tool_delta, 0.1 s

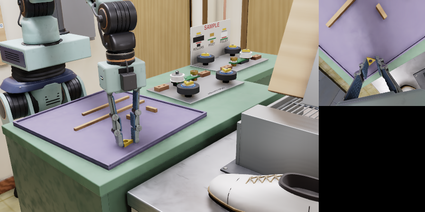R -93 385 811, 0 100 -1, 91 0 42, 27. Base. Camera 417, -1 36 93, 100 4 0

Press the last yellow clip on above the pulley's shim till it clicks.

R500500500500500500489
